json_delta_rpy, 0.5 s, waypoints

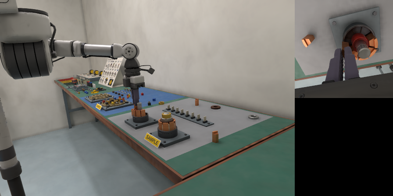R 614 160 87, 0 -1 -100, 0 -100 1, 5. Base. Camera 240 -616 305, 47 85 -23, 86 -50 -8

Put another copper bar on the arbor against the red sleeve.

{"arm": {"position": {"x": -0.2, "y": -6.2, "z": -5.9}, "grip": 0.00}, "base": {"forward": 0.1, "left": 0.0, "turn_left": 0.0}}
